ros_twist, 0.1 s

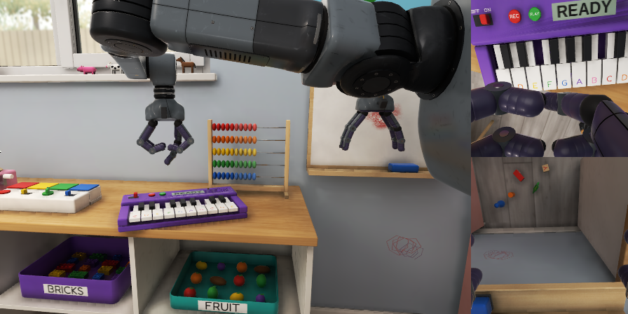R 616 41 215, 0 0 -100, 0 100 0, 151, tips 22 -87 176, 22 87 176, -22 87 176, -22 -87 176. L 425 681 190, -1 0 -100, 26 -97 0, 0, tips 0 0 176, 22 -14 130, -22 -13 130, -22 13 130. Camera -419 385 366, 98 11 -19, 11 -99 0

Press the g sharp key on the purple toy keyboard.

right_twist: {linear: {x: 0.000, y: 0.001, z: 0.000}, angular: {x: 0.00, y: 0.00, z: 0.00}}
right_gripper: {position: 0.151}
right_thumb: {thumb_x: 0.000, thumb_y: 0.000, thumb_z: 0.000}
right_index: {index_x: 0.000, index_y: 0.000, index_z: 0.000}
right_middle: {middle_x: 0.000, middle_y: 0.000, middle_z: 0.000}
right_ring: {ring_x: 0.000, ring_y: 0.000, ring_z: 0.000}
left_twist: {linear: {x: 0.113, y: -0.078, z: -0.178}, angular: {x: -0.02, y: 0.02, z: 0.31}}
left_gripper: {position: 0.000}
left_thumb: {thumb_x: 0.000, thumb_y: 0.000, thumb_z: 0.000}
left_index: {index_x: 0.000, index_y: 0.000, index_z: 0.000}
left_middle: {middle_x: 0.000, middle_y: 0.000, middle_z: 0.000}
left_ring: {ring_x: 0.000, ring_y: 0.000, ring_z: 0.000}
